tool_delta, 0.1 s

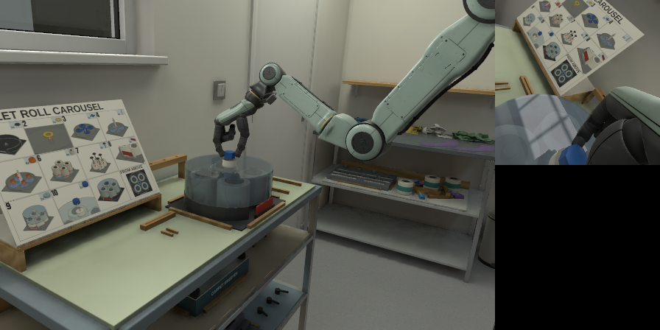R -42 283 1139, 0 100 -1, -100 0 -4, 15, tips 19 32 148, 21 79 150, 9 53 77, -13 50 69. Base. Camera 1342, 1 27 96, 100 -5 0

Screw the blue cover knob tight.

R501499499500499539485t503516496i502484495m500502498r500501498 B500500500
